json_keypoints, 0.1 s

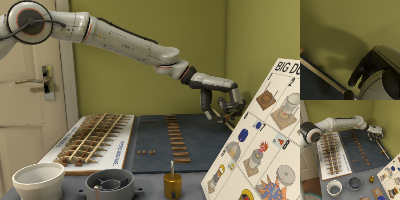R 918 171 35, 24 -22 -94, 94 -19 29, 2, tips 24 50 154, 25 83 156, 9 62 105, -14 57 94, -30 55 85. Base. Camera 535 -631 288, 15 97 -19, 99 -16 -3
{"arm": {"points": [888.6, 197.7, 148.5, 907.9, 173.4, 32.1, 928.1, 169.3, 38.2], "thumb": [24.4, 49.6, 154.2], "index": [25.4, 83.2, 156.5], "middle": [9.1, 61.7, 105.3], "ring": [-14.1, 56.8, 93.9], "little": [-30.0, 55.5, 84.8]}, "base": [0.0, 0.0, 0.000]}

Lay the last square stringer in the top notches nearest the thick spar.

{"arm": {"points": [889.2, 197.3, 143.2, 908.3, 173.0, 26.7, 928.9, 168.8, 33.0], "thumb": [24.4, 49.5, 154.2], "index": [24.8, 83.9, 156.7], "middle": [8.9, 62.4, 105.3], "ring": [-14.3, 56.4, 93.6], "little": [-29.5, 55.5, 84.8]}}
